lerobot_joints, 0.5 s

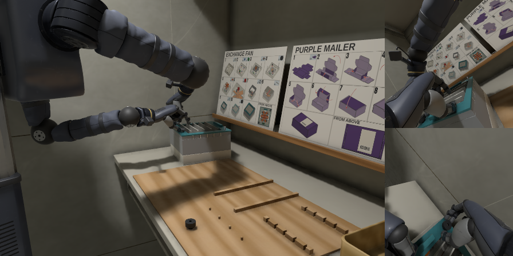R joints 66 13 -75 63 91 -60 -46, 583 38 939, 0 0 -100, 7 100 0, 26, tips 15 26 124, 24 68 125, 6 68 125, -10 40 66, -22 39 59. L joints 6 2 -47 99 -56 -36 60, 523 -83 946, 70 -21 -69, -66 19 -73, 11, tips 15 -29 125, 15 -66 125, 6 -44 74, -10 -40 66, -21 -40 59. Torso joints 785. Base. Camera -275 -886 1189, 71 67 -22, 69 -73 -3
{"right_j1.pos": 65.9, "right_j2.pos": 13.3, "right_j3.pos": -74.8, "right_j4.pos": 63.2, "right_j5.pos": 90.6, "right_j6.pos": -59.7, "right_j7.pos": -45.9, "right_grip.pos": 27, "right_thumb_x.pos": 15.0, "right_thumb_y.pos": 26.4, "right_thumb_z.pos": 124.2, "right_index_x.pos": 23.8, "right_index_y.pos": 67.6, "right_index_z.pos": 125.4, "right_middle_x.pos": 5.9, "right_middle_y.pos": 67.5, "right_middle_z.pos": 125.3, "right_ring_x.pos": -9.7, "right_ring_y.pos": 40.2, "right_ring_z.pos": 65.6, "right_little_x.pos": -21.6, "right_little_y.pos": 39.2, "right_little_z.pos": 59.0, "left_j1.pos": 5.9, "left_j2.pos": 1.6, "left_j3.pos": -47.1, "left_j4.pos": 99.3, "left_j5.pos": -55.6, "left_j6.pos": -36.5, "left_j7.pos": 59.7, "left_grip.pos": 11, "left_thumb_x.pos": 14.8, "left_thumb_y.pos": -29.0, "left_thumb_z.pos": 124.6, "left_index_x.pos": 15.2, "left_index_y.pos": -65.8, "left_index_z.pos": 125.2, "left_middle_x.pos": 5.8, "left_middle_y.pos": -43.9, "left_middle_z.pos": 74.2, "left_ring_x.pos": -10.0, "left_ring_y.pos": -40.1, "left_ring_z.pos": 65.7, "left_little_x.pos": -21.2, "left_little_y.pos": -39.6, "left_little_z.pos": 59.2, "t1.pos": 784.6, "forward.pos": 0.0, "left.pos": 0.0, "turn_left.pos": 0.0}

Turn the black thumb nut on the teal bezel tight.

{"right_j1.pos": 66.5, "right_j2.pos": 13.9, "right_j3.pos": -76.3, "right_j4.pos": 64.2, "right_j5.pos": 90.6, "right_j6.pos": -58.0, "right_j7.pos": -43.4, "right_grip.pos": 5, "right_thumb_x.pos": 15.9, "right_thumb_y.pos": 34.4, "right_thumb_z.pos": 122.5, "right_index_x.pos": 22.9, "right_index_y.pos": 61.8, "right_index_z.pos": 124.6, "right_middle_x.pos": 5.8, "right_middle_y.pos": 62.4, "right_middle_z.pos": 124.5, "right_ring_x.pos": -9.8, "right_ring_y.pos": 40.4, "right_ring_z.pos": 64.9, "right_little_x.pos": -21.3, "right_little_y.pos": 39.3, "right_little_z.pos": 58.9, "left_j1.pos": 5.9, "left_j2.pos": 1.5, "left_j3.pos": -47.0, "left_j4.pos": 98.1, "left_j5.pos": -55.9, "left_j6.pos": -36.2, "left_j7.pos": 60.2, "left_grip.pos": 32, "left_thumb_x.pos": 13.2, "left_thumb_y.pos": -8.7, "left_thumb_z.pos": 126.4, "left_index_x.pos": 14.9, "left_index_y.pos": -65.5, "left_index_z.pos": 125.1, "left_middle_x.pos": 5.7, "left_middle_y.pos": -44.0, "left_middle_z.pos": 74.5, "left_ring_x.pos": -10.0, "left_ring_y.pos": -40.2, "left_ring_z.pos": 65.5, "left_little_x.pos": -20.9, "left_little_y.pos": -39.6, "left_little_z.pos": 59.2, "t1.pos": 783.8, "forward.pos": 0.0, "left.pos": 0.0, "turn_left.pos": 0.0}
